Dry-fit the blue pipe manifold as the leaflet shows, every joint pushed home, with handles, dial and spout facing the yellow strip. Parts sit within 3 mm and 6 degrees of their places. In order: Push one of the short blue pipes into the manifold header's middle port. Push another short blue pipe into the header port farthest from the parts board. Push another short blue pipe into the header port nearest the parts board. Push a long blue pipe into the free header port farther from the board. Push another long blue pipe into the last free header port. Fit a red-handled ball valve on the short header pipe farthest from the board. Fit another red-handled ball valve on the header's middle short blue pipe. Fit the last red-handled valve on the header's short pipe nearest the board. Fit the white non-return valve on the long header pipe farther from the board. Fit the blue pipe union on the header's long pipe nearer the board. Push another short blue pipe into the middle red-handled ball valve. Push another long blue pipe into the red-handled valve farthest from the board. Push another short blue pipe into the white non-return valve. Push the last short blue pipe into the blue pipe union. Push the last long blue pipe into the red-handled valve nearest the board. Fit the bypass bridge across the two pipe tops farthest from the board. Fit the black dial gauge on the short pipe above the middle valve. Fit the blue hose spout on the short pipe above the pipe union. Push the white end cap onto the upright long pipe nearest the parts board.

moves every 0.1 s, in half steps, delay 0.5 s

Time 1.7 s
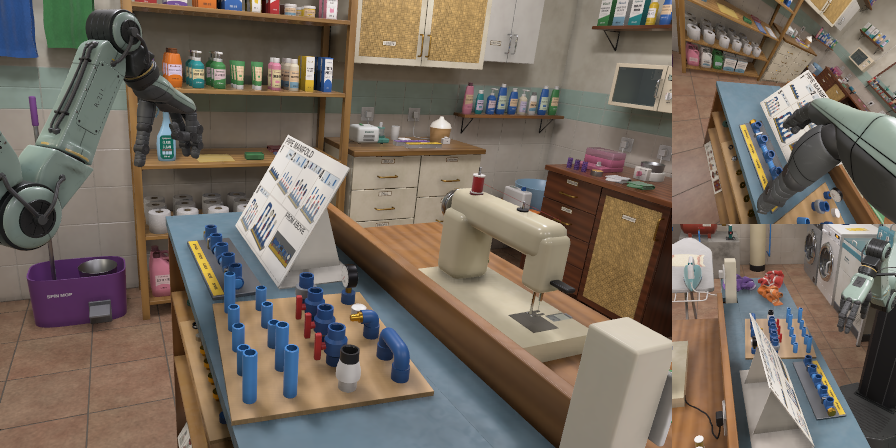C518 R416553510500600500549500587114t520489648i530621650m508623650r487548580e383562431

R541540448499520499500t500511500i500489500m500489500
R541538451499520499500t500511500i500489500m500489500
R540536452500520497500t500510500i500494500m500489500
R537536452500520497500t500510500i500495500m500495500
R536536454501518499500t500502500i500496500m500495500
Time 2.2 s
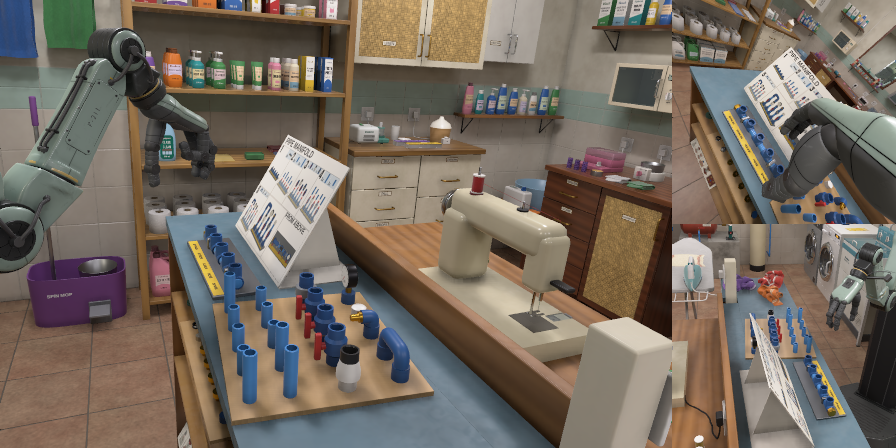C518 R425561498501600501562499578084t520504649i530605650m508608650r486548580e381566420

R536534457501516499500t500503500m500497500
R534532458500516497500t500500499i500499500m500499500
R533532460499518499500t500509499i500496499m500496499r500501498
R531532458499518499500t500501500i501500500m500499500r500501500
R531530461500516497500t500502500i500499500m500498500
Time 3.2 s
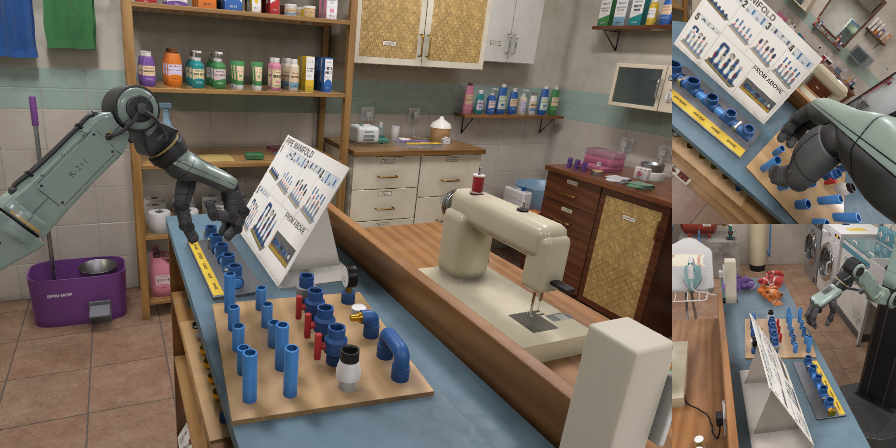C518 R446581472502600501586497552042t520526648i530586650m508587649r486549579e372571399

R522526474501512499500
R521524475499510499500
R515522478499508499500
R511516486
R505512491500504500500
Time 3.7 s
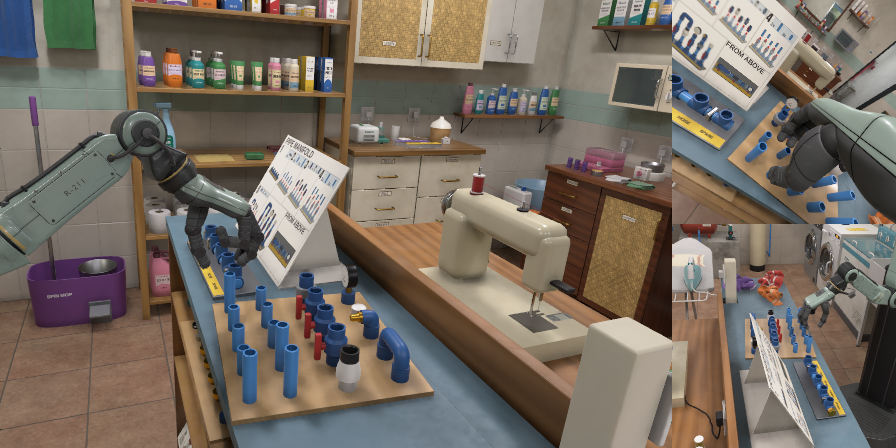C518 R454589462503600501592496540045t520524648i531588650m508588649r486549580e369571395

R506512494
R506512494
R506510494499502499500
R504508496
hold
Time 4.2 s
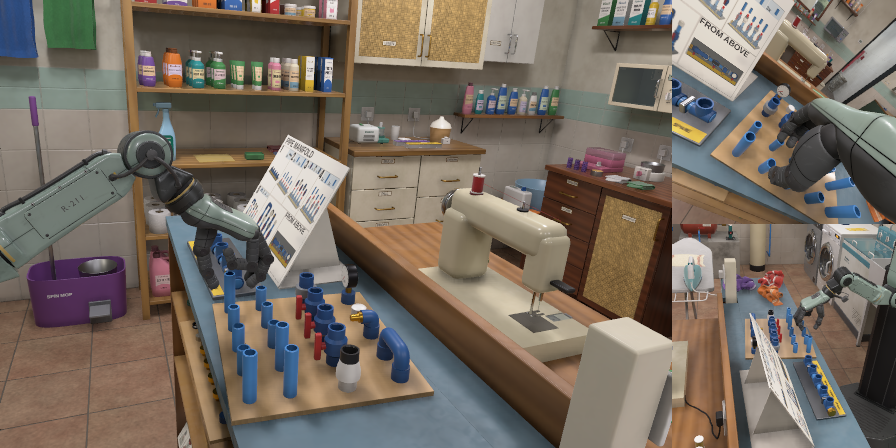C518 R459595456504600501595496532045t520524648i531588650m508588649r486549580e366572393

hold
hold
hold
hold
hold
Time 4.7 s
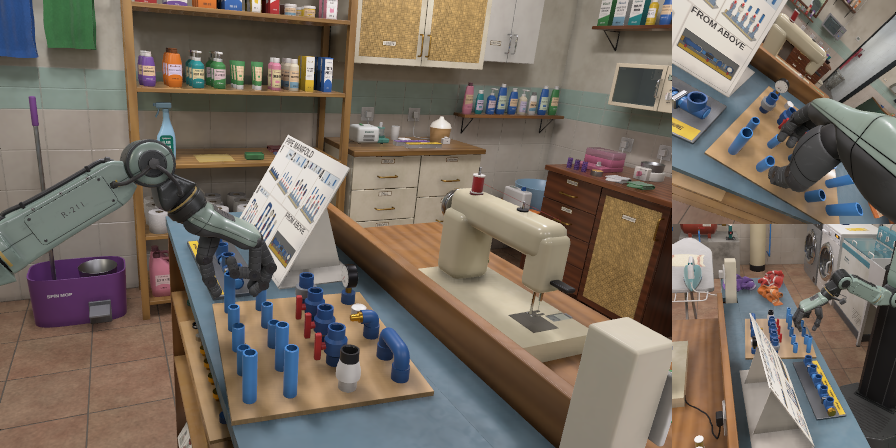C518 R461598455504600501595496530045t520524648i531588650m508588649r486549580e366572393

R497516500503502500500t500501500i500498500m500499500
R496534502t500504500i500495500m500496500
R496544502
R499542501t500504500i500495500m500496500
R499530501t500503500i500495500m500496500
R500516500t500503500i500495500m500496500
R500506500t500503500i500495500m500496500
Rt500503500i500495500m500496500
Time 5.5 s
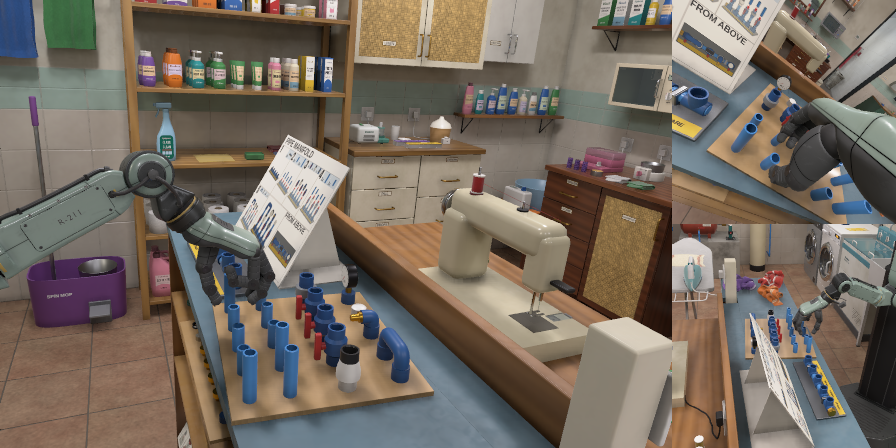C518 R460604455504600502595496529038t520527648i531584650m508585649r486549580e364572391

Rt500503500i500495500m500496500
Rt500503500i500495500m500496500
Rt499504500i500495500m500496500
Ri500495500m500496500
Rt500504500i500495500m500496500
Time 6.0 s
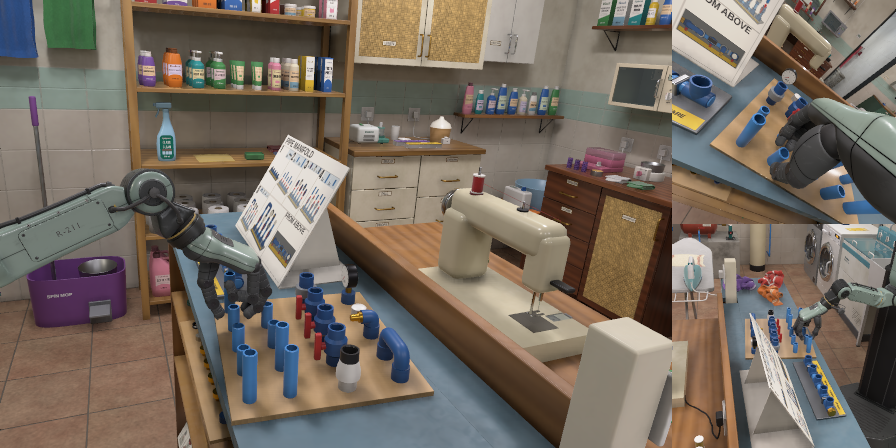C518 R460609455504600502595495529027t520532648i531576650m508579649r486549580e363572390

Rt500504500i500495500m500496500
Rt500499500i500499499m500496500
Ri500500499m500499500
Rt501508498i499496499m500498499r500500499
Rt502516496i499493498m500496498r500500496
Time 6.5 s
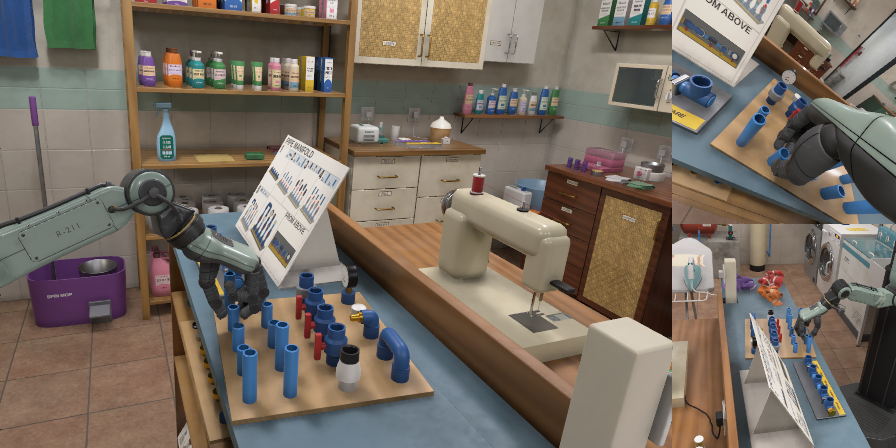C518 R460609455504600502595495529017t519536648i531570650m508573649r486549580e363572390

R500498500i498492498
R500484500m500495498r500500496
R500466500r500500497
R500446500i499492497r500500497
R500430503r500501497
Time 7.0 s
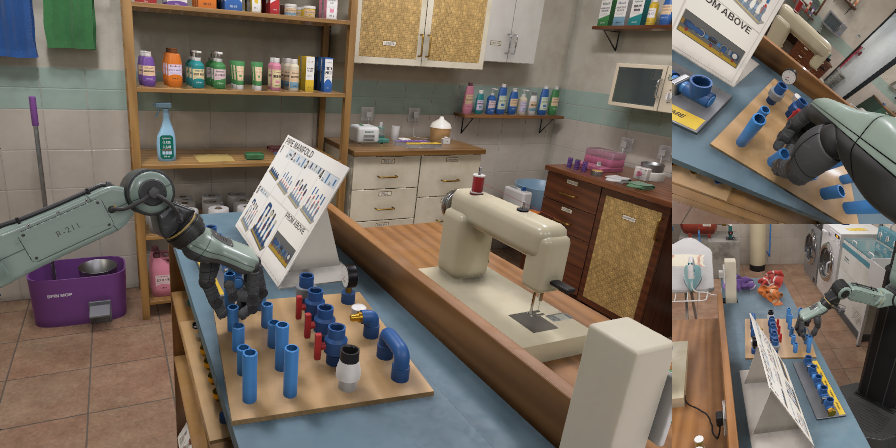C518 R460609455504600502595495529013t519537648i531567650m508571650r486549579e363572390

R496418516m500494497r500501497
R490416534499498501500t502515496i498492497m500493497r500501497
R483436561499496501500t502517495i497491497m499492497r500501497
R478462584499496501500t502518495r500501497
R474486597500496500500i498490496m499492496r500501498
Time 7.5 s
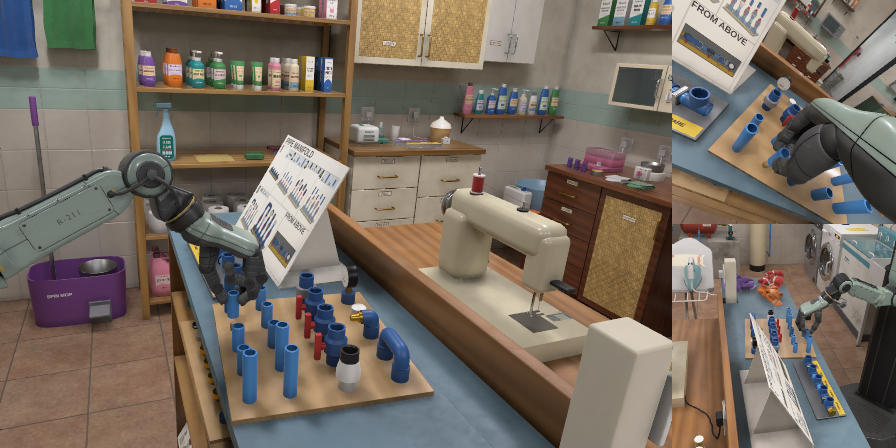C518 R460597455505600502596495529011t519539648i531566650m508571650r486549572e365572392

R472502600500494500500i498490496
R472508600501494501500
R473508598501496501500
R473508598501496501500
R473510598503494500500
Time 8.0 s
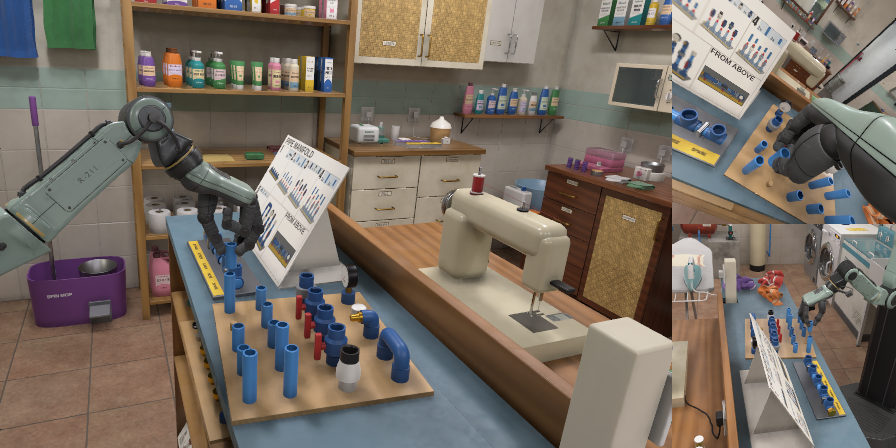C518 R455583473505600501595495532010t519539648i531566650m507570650r486551568e375570403

R473510598501494499500
R470508598500494500500
R471510597501496501500
R476516590503496500500
R482520568503496500500
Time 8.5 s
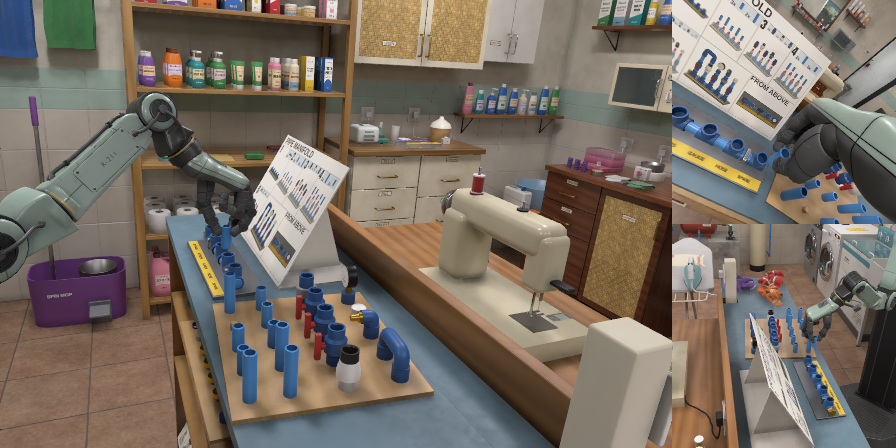C518 R447586501504600502593496536010t519539648i531565650m507570649r486551568e380567418

R488522541
R495514517
Rt503515496i498492497m500494498
R501500499t503513496i498493497m500495498
Rt503512496
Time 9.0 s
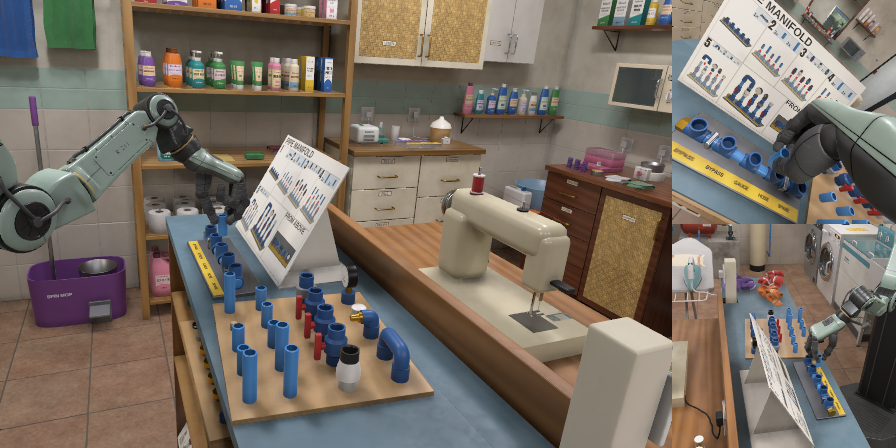C518 R440590526504600502592496540010t519539648i531565650m507570649r486551568e381562433

hold
Rt503512497m500495498
hold
hold
R500510500500498503500
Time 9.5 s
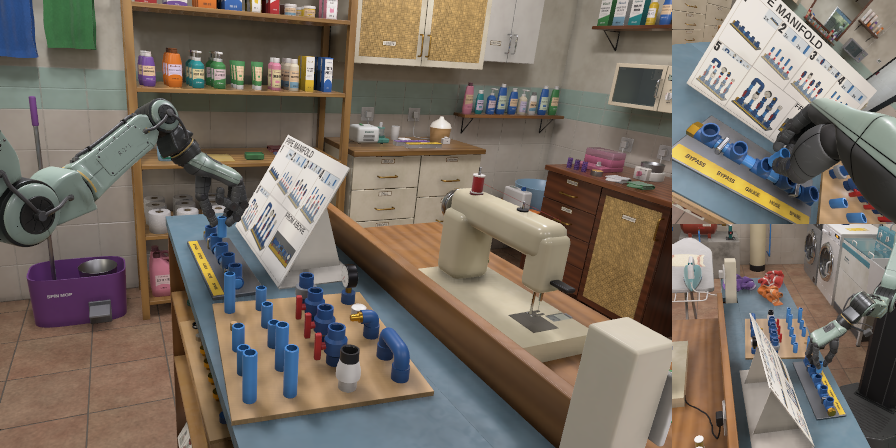C518 R439591528504600502591496540010t519539648i531566650m507570649r486551568e381561434

R501520501500500506500
R503520500502500504500
R500516500
R499516499
R500516500
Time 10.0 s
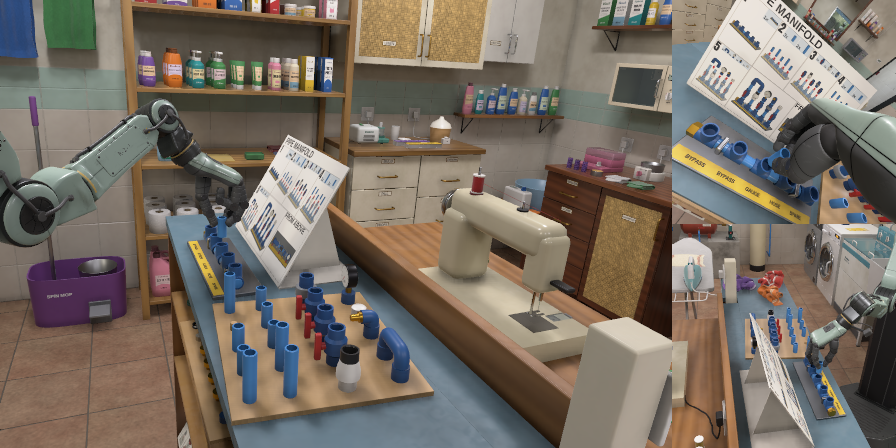C518 R439592528503600503591496541011t519538648i530566650m507570649r486551568e382561434

R500518500
R500518500
R500516500
R501514499
hold
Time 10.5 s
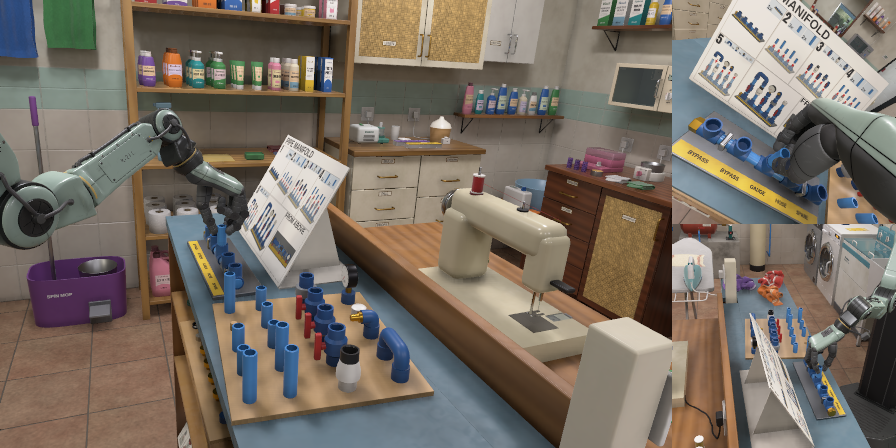C518 R439597528501600503591498541011t519538648i530566650m507570649r486551568e382562433

R499506499t502514496
Rt502515495i498491497m500495498
Rt502517495m500494498
Rt502514496i499492497m500495498
R501502499t501504499i500497499m500498499
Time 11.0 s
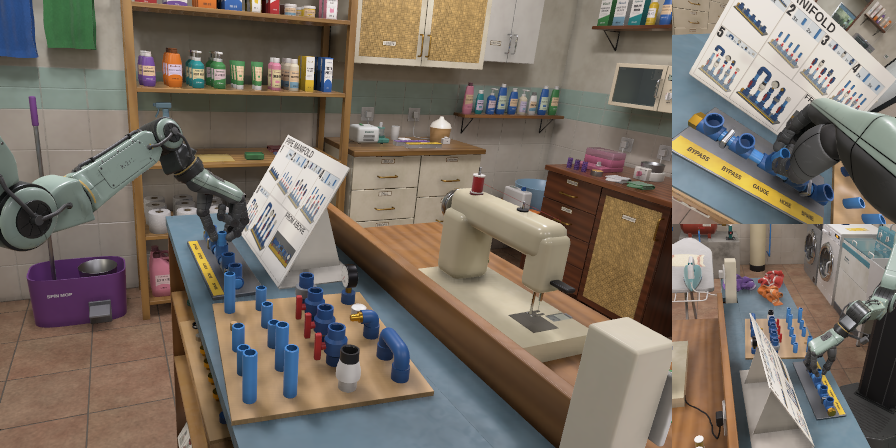C518 R439601528501600503591498541010t519538648i530566650m507570649r486551568e381562432

R501500499t500499500i500501500m500501500
R500500500
Rt500499500i499501500m500501500
Ri499501500m500501500
Rt500497500i500503500m500503500
Rt500493500i500510499m500508500r500499503
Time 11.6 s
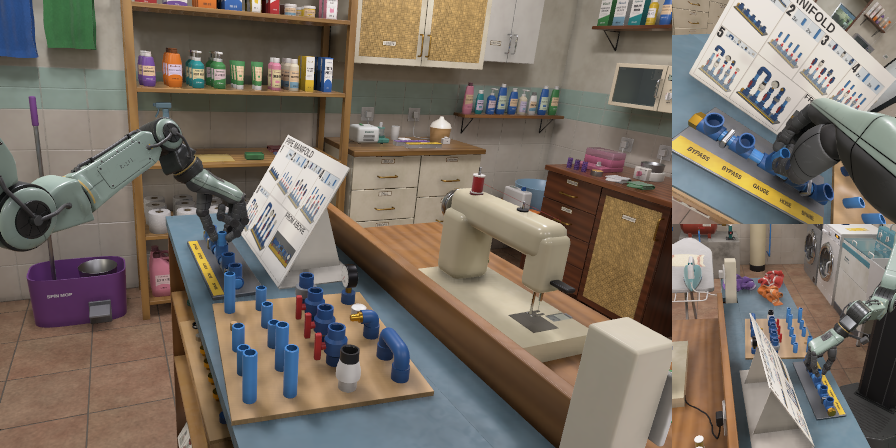C518 R439601528501600504591497541011t519538648i531566650m508570649r486551568e381562432

Rt500491500i500516499m500511500r500498507
Rt501491500i500514500m500510500r500497508
Rt501496500r500498507
Rr500499505
R500496500t500501500m501501500r500500503
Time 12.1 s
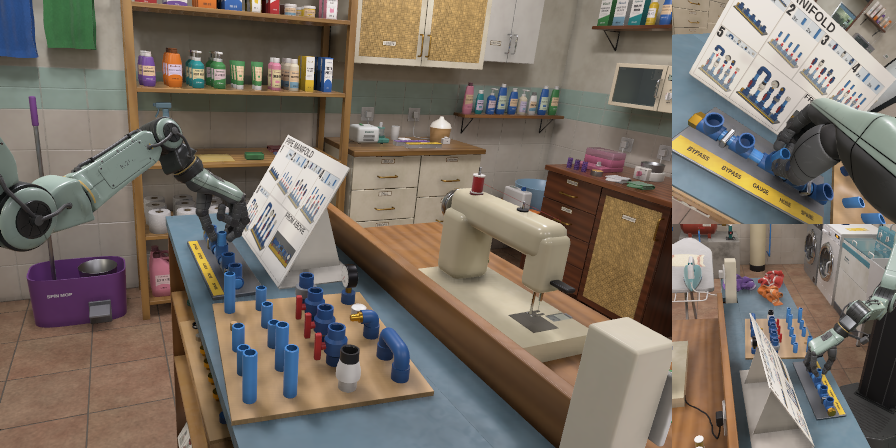C518 R439601528501600503591498541016t519536648i530569650m508573649r486551568e381562432

R500482500
R503468497r500500501
R511466480
R521470457497502500500
R535478431499504499500
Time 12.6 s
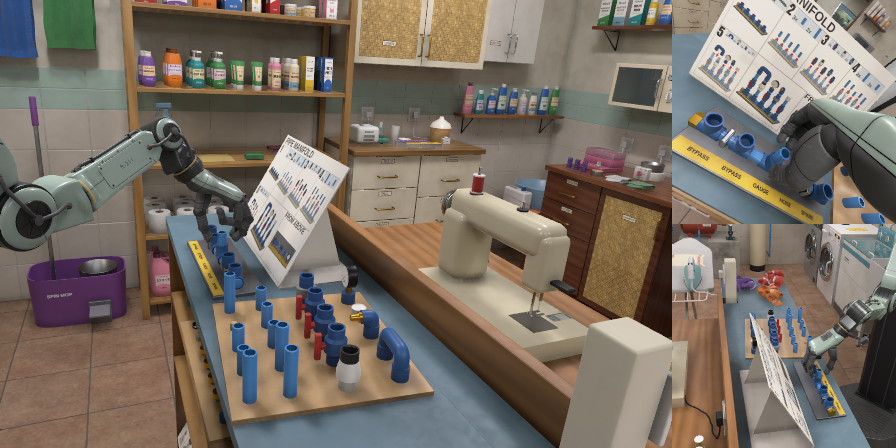C518 R439601528501600503591498541040t520526648i531585650m508585649r487548578e381562432

R544486413500504500500
R548494403499506499500
R550496404
R548496405499504499500
R550496404499506499500
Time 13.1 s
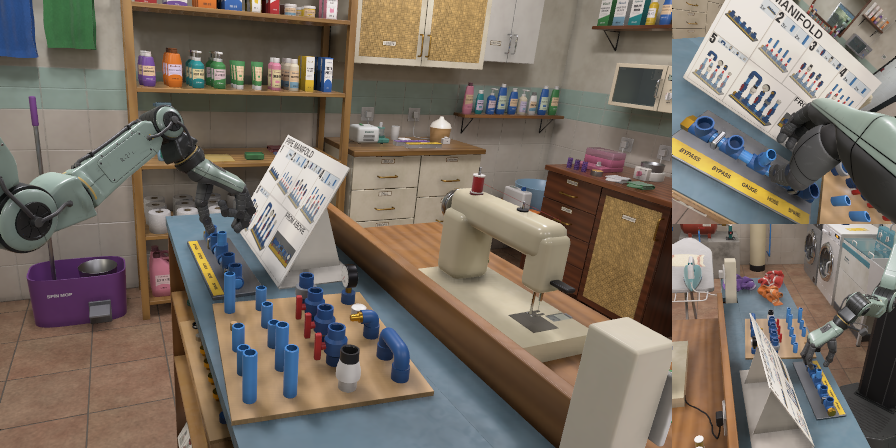C518 R442594523501600503592498540039t520527648i531585650m509585649r487548579e382563430

R550496404499506499500
R550496404499504499500
R550498404497504497500
R550504407497506497500
R544520415
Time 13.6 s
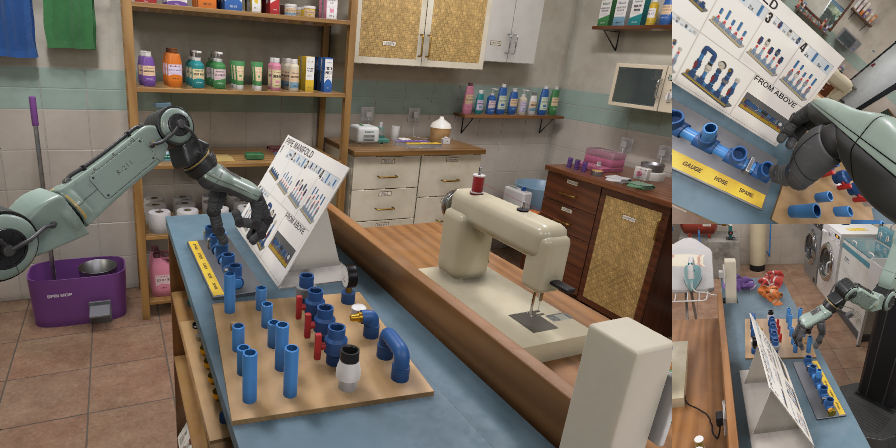C518 R456591495502600503593497536039t520527648i531585650m509585649r487548580e381568413

R538536425499504499500
R524546451
R509544479499502499500
R503528494
hold
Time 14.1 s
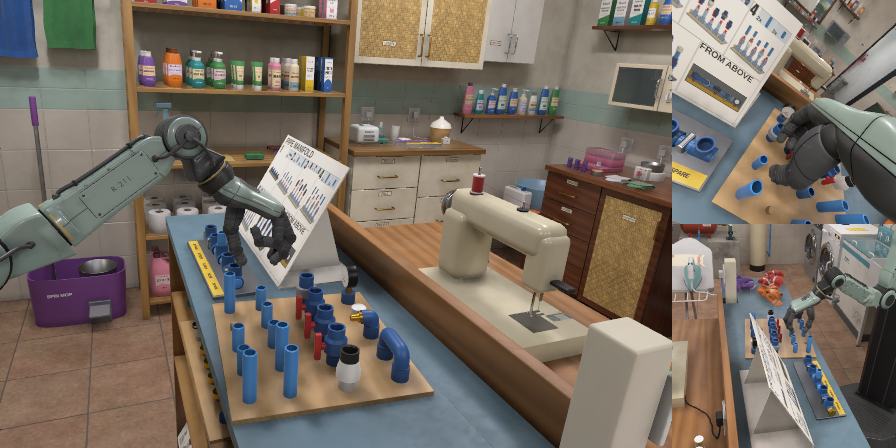C518 R470591469504600502595496532039t520527648i531585650m509585649r487548580e379570403

R500500500
hold
hold
hold
hold
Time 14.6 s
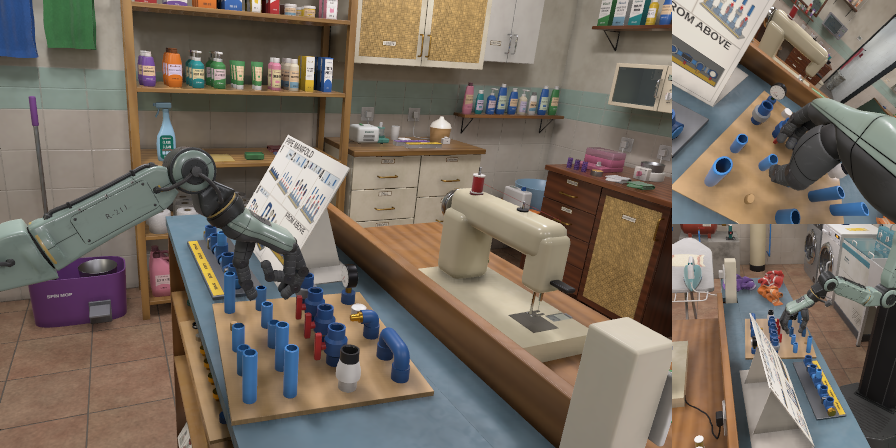C518 R475601459504600501595496530039t520527648i531585650m509585649r487548580e377571400

R499512501t500503500i500498500m500497500
R497526500501502501500t500505500i500496500m500496500
R497534500m500496500
R497532500500500500500t500504500i500496500m500496500
R500522500t500503500i500496500m500496500
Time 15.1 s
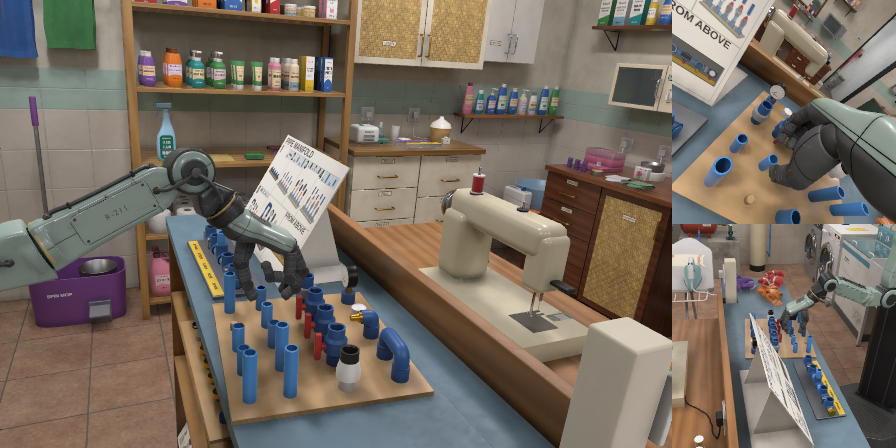C518 R475601459505600501595495530039t520527648i531585650m509585649r487548580e377571400

R500512500t500503500i500496500m500496500
R500506500t500503500i500496500m500496500
Rt500504500i500496500m500496500
Ri500496500m500496500
Rt499504500i500496500m500496500
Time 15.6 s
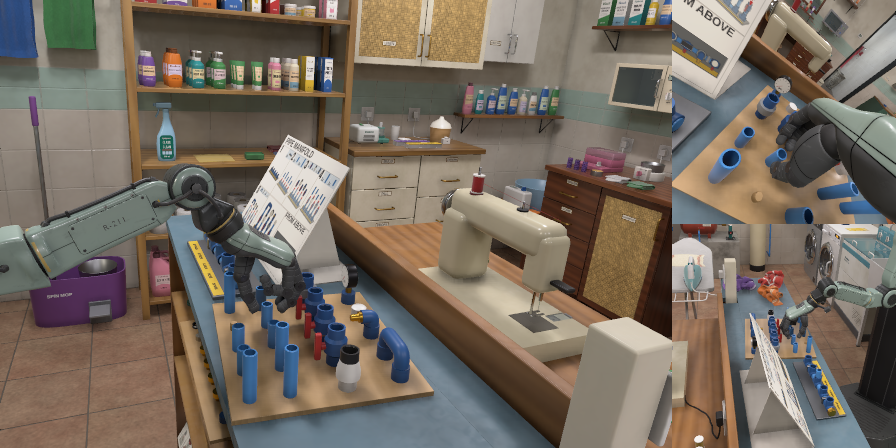C518 R474608459504600501595496530027t520533648i531579650m508579649r487548580e375571399

Rt499504500i500496500m500496500
Rt500499500i500496500m500496500
Rt500501500i500499500m499500500
Rt501509498i499498499m499498499r500501499
Rt502517495i499495498m499495497r500500497
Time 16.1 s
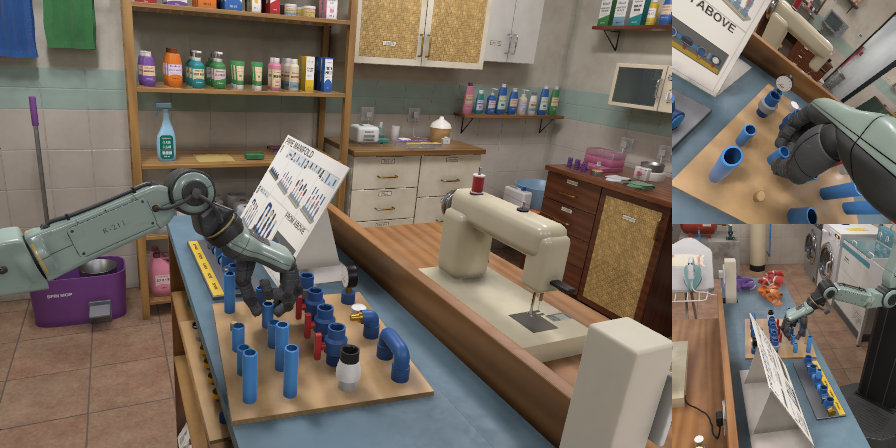C518 R474609459504600501595496530016t520538649i531573650m508573650r487548580e375571399

Rt502520493i499492497m500492496r500500496
R500496500t501512497i499494498m500495498
R500484500t500510497m500495498r500500497
R500468500r500500497
R499458504r500500497
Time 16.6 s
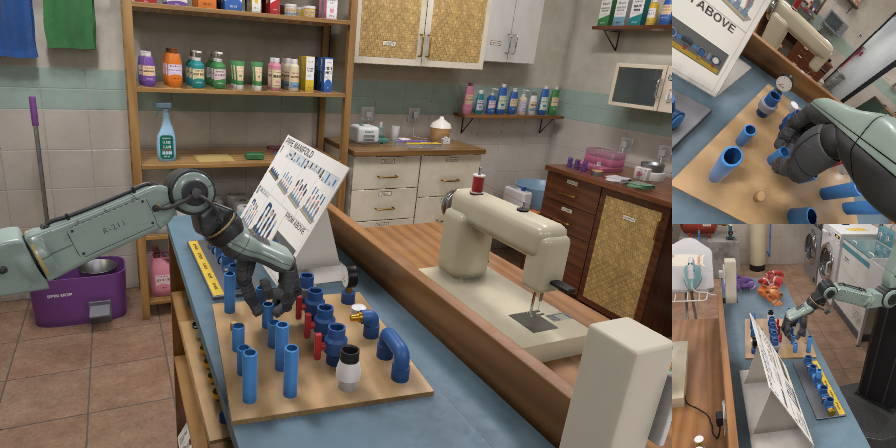C518 R474609459504600501595496530012t520540648i530572650m508571649r487549578e375571399

R495452511r500501497
R484446532t501511497r500501497
R472446556500498500500
R464460576500496500500t501514495i499493497m500493497r500501497
R458476587t501516495i499492497
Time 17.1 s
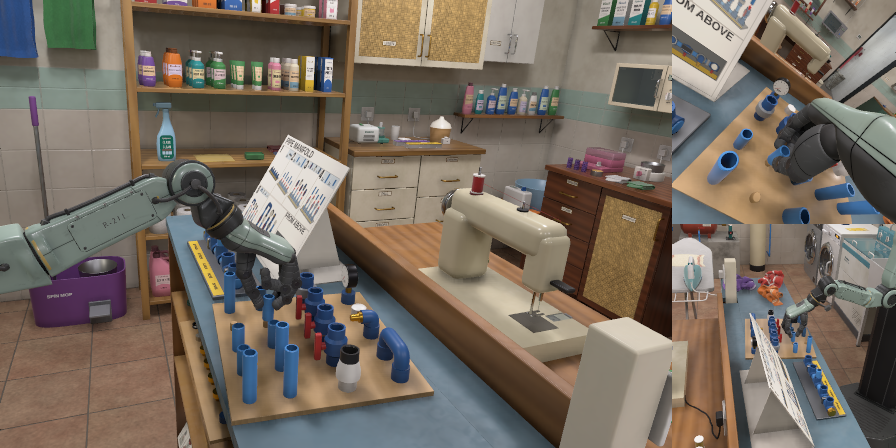C518 R474604460504600501595496530012t520541648i531571650m508571649r487548573e375571399

R456484590499496501500i498491497m500492497r500501498
R456486590t501516495r500502499
R456488590501496501500
R456490590
R456490590500496500500
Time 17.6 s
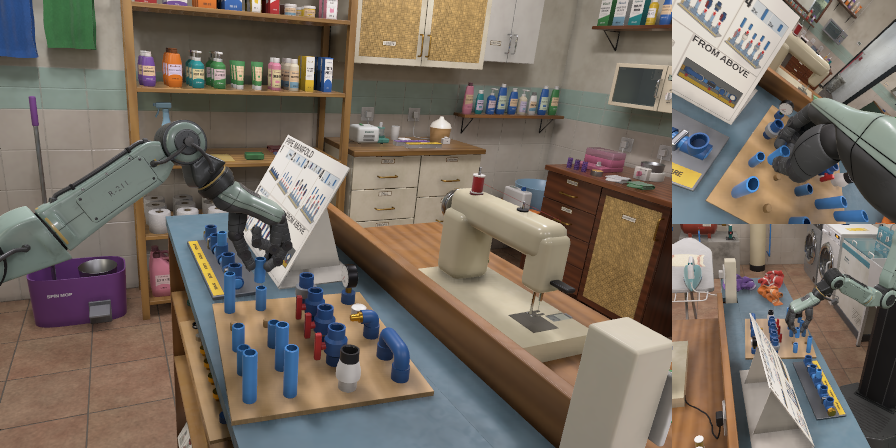C518 R468591474505600502595495531011t520541648i531571649m508571649r486550569e379570404

R454488592500496500500
R456488590501496501500
R456488590501496501500
R456488590
R456488590501496499500
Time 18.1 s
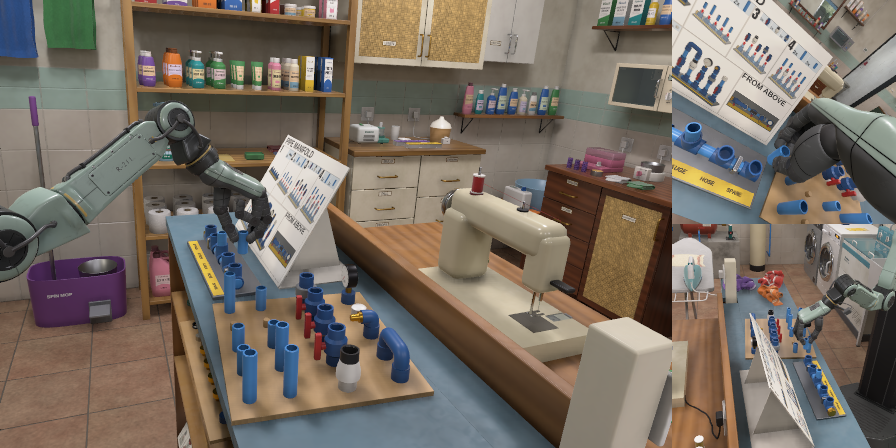C518 R455588499504600501594496534011t520541648i530571650m508571649r486552567e382567417

R456488590
R456490590501496501500
R456492590501496501500
R457496589501496501500
R460514580
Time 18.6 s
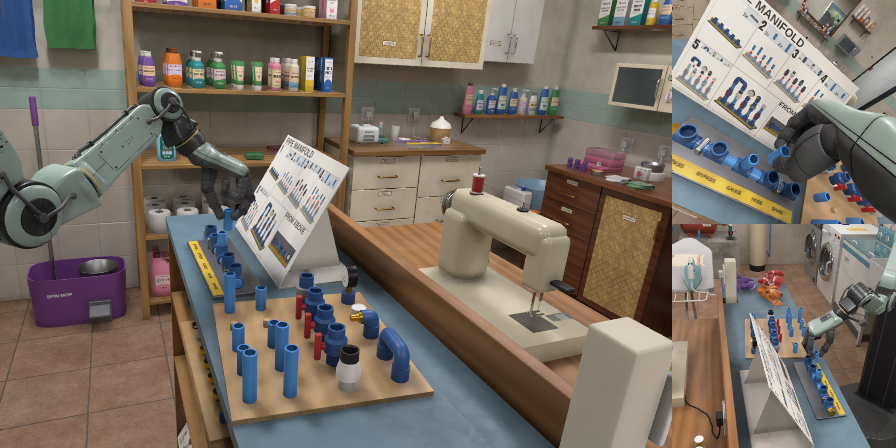C518 R443585524504600501593496536011t520541648i530571650m508571649r486552567e383561433

R468532566501496499500
R480540539
R491540516
R499526504
hold
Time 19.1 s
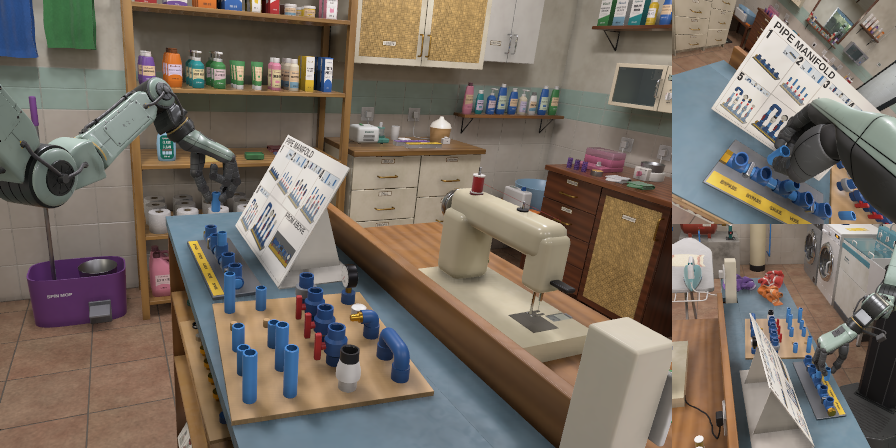C518 R429584551504600501592496540011t520541648i530571650m508571649r486552567e381549454

R501500499501500501500
hold
hold
hold
hold
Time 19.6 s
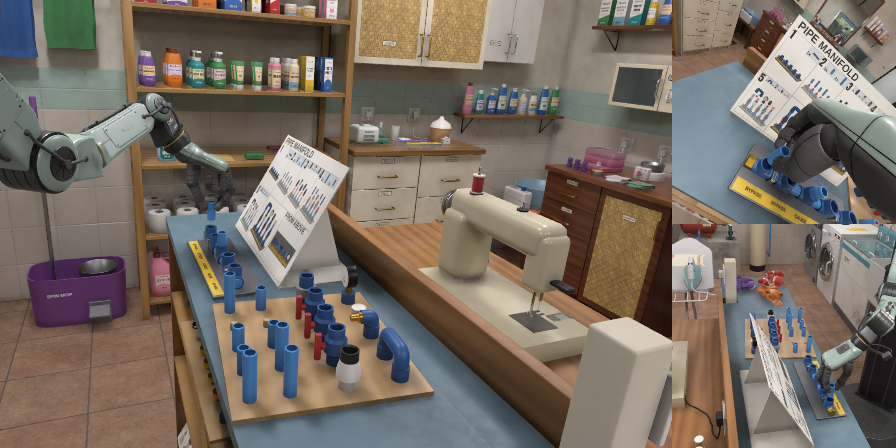C518 R426592557504600501591495541011t520541648i530571650m508571649r486552567e379547457

R497508497
R496516496501500499500
R496520496
R500518497
R501516499t500516495i499491497
R500514500
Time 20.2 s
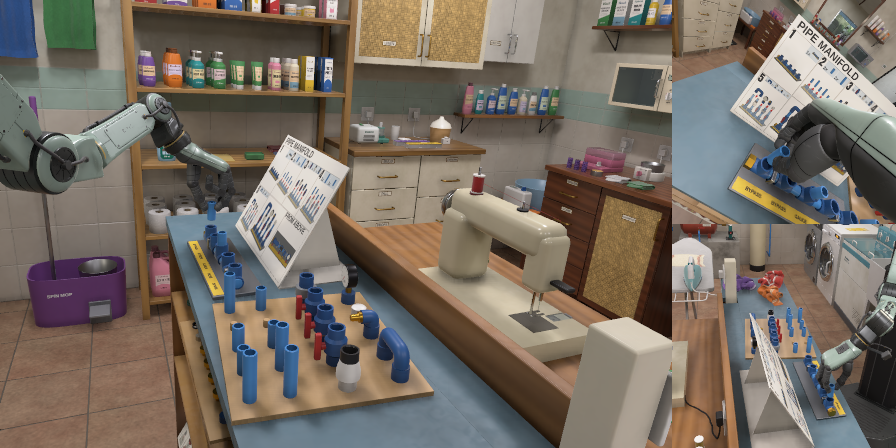C518 R426592557504600502591496541011t520541648i530571650m508571649r486552567e380547456

R500516500
R500518500
R500518500
R500514500
R500508500
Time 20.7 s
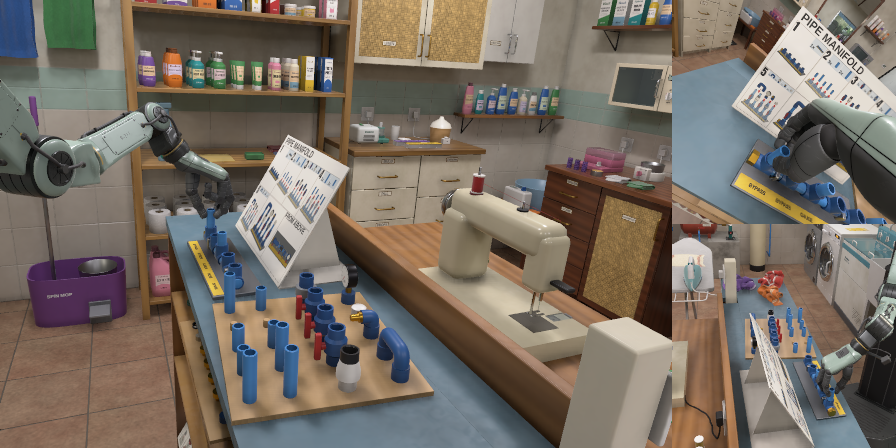C518 R426598556504600502591495541011t519541648i531571649m508571649r486552567e379549455

hold
hold
R500502500t500508498i499496499m500496498
R500500500t500501500i500500501m500499500
R500500500t500499500i500501500m500501500
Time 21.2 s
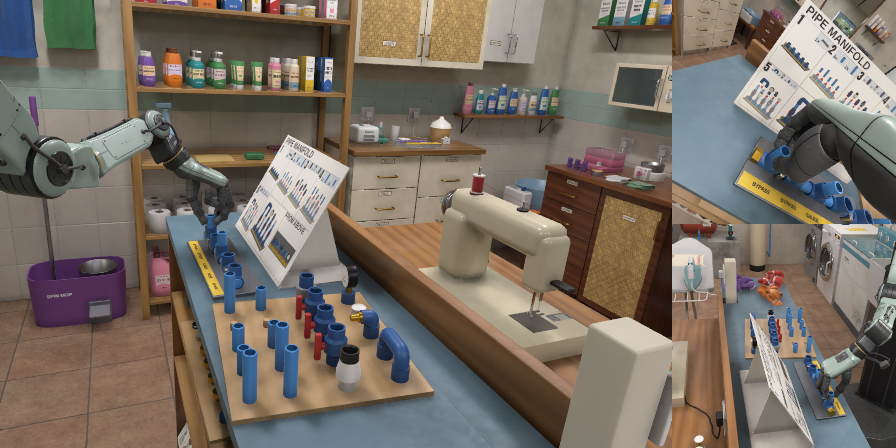C518 R426601557505600503591495541011t519541648i531571649m508571649r486552567e379549455

hold
Rt500500499i500501499m500501499
Rt500500499i500502500m500501500
Rt500496500i500505500m500506500r500500501
Rt500490500i500510500m500511500r500498505
Rt501489500i500511500m500512500r500497508
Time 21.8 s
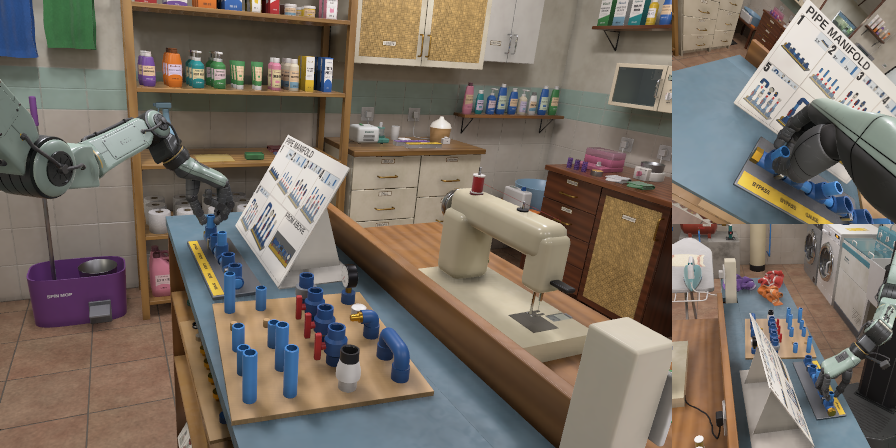C518 R426601557505600502591495541014t519539649i531572650m508572650r486552567e379549455

Rt501493500r500497508
Rm500503501r500499506
Rt500499501r500500504
hold
R500496500
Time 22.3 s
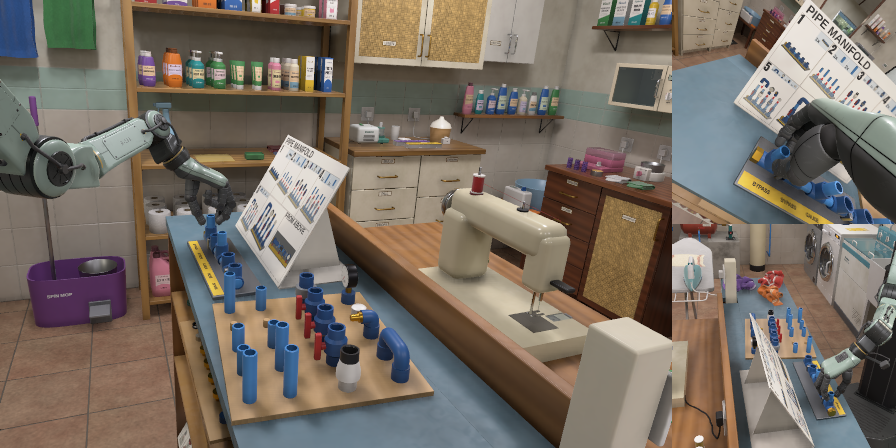C518 R426601557504600502591495541029t519532648i531580649m508581649r487550571e379549455

R500482500r500500501
R500468497
R505460486
R510460469
R520468441500502500500
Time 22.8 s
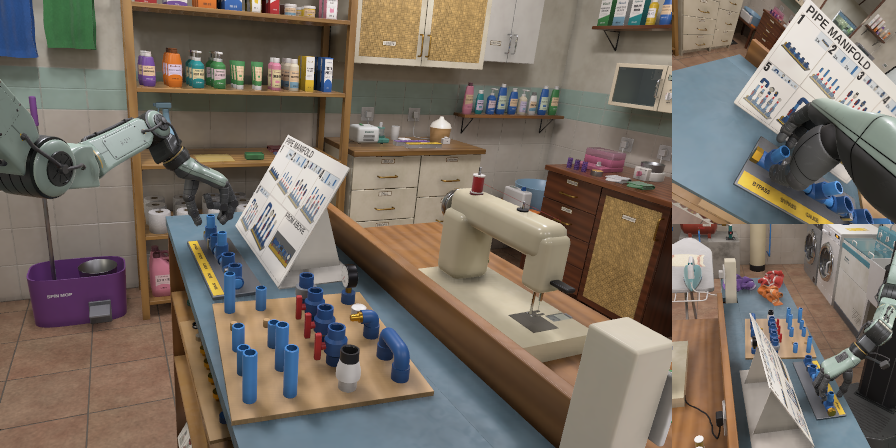C518 R426601557504600502591495541040t519527649i531585650m508586650r487549579e379549455

R529482414500504500500
R534494400499504501500
R534502397
R535504396499504501500
R534506397
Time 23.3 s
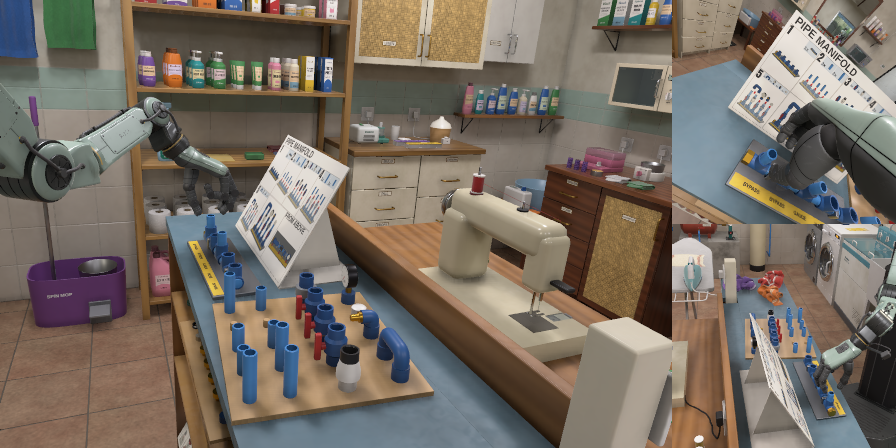C518 R427592552505600503591495541040t519527649i531585650m508586650r487549580e379553450

R534506397499504499500
R534506397
R535506399497504500500
R535504399
R534504400
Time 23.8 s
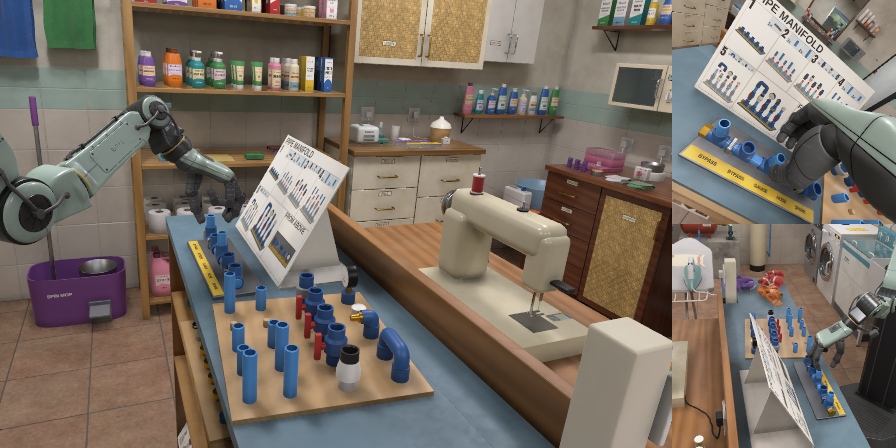C518 R436590527504600503592495538040t519527649i531585650m508586650r487549580e380562433

R534504400499504499500
R533506399
R533506399499504501500
R533504399499504501500
R534504400499504499500
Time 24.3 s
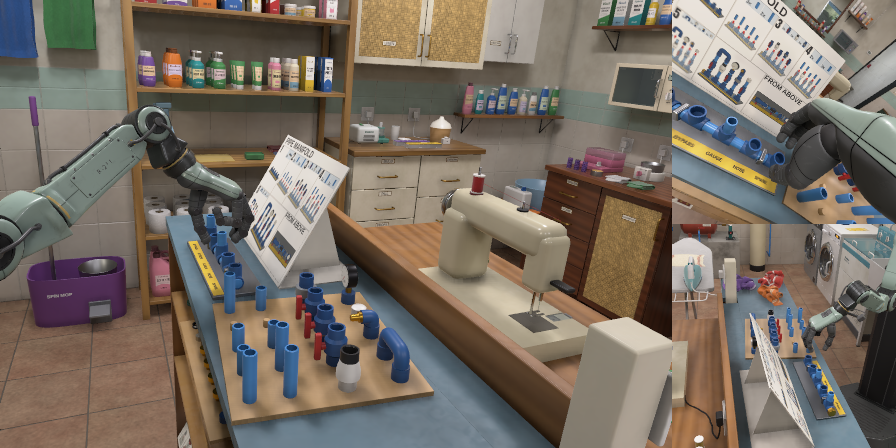C518 R446591496504600502593495536040t519527649i531585650m508586650r487549580e376569410

R534504400499504499500
R533506399
R533514402499504499500
R530524410
R521532437
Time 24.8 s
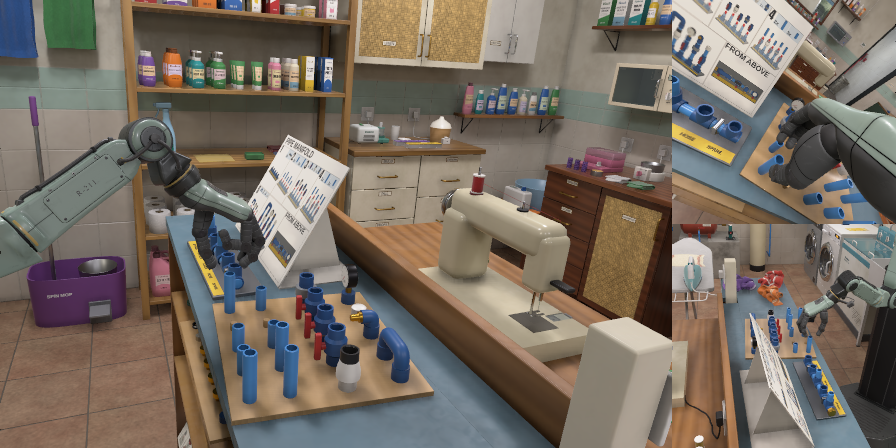C518 R454593470504600502594496533040t519527649i531585650m508586650r487549580e371571398

R512536467497502500500
R504524487
hold
hold
hold
